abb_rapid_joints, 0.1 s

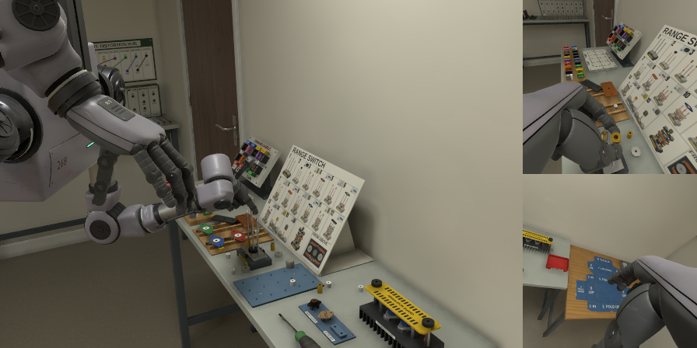R joints 33 99 135 -87 80 -135, 325 -310 514, 0 0 -100, 100 0 0, 96, tips 15 -12 123, 26 105 124, 5 106 125, -16 106 122, -40 102 103. L joints -10 0 120 -44 -97 122, 360 408 186, 54 21 -81, 49 -87 10, 2, tips 14 -33 124, 21 -56 126, 5 -44 67, -12 -41 59, -27 -39 53. Torso joints 683. Base. Camera 554 -887 752, -12 94 -33, 99 11 -4
T_ROB_R: MoveAbsJ [32.6,99.2,134.6,-86.6,80.4,-135.3], vmax, fine, tool0;
T_ROB_R: g_MoveTo 96.0;
T_ROB_R: Set_thumb [15.0,-12.0,123.1];
T_ROB_R: Set_index [25.9,105.4,124.4];
T_ROB_R: Set_middle [5.0,106.3,125.3];
T_ROB_R: Set_ring [-16.1,106.2,121.7];
T_ROB_R: Set_little [-39.7,102.0,103.2];
T_ROB_L: MoveAbsJ [-9.7,0.4,120.4,-43.7,-97.2,122.2], vmax, fine, tool0;
T_ROB_L: g_MoveTo 1.7;
T_ROB_L: Set_thumb [14.4,-33.3,123.7];
T_ROB_L: Set_index [21.2,-56.3,125.7];
T_ROB_L: Set_middle [5.0,-43.7,66.9];
T_ROB_L: Set_ring [-11.6,-41.2,58.6];
T_ROB_L: Set_little [-27.4,-38.7,53.3];
Set_torso [683.4];
Set_base [0.0,0.0,0.0];

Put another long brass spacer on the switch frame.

T_ROB_L: MoveAbsJ [-5.7,-0.3,115.5,-46.1,-102.0,127.5], vmax, fine, tool0;
T_ROB_L: g_MoveTo 0.0;
T_ROB_L: Set_thumb [15.4,-39.3,122.4];
T_ROB_L: Set_index [20.3,-50.1,123.6];
T_ROB_L: Set_middle [5.0,-43.7,67.6];
T_ROB_L: Set_ring [-11.5,-41.3,58.5];
T_ROB_L: Set_little [-27.4,-38.7,53.2];
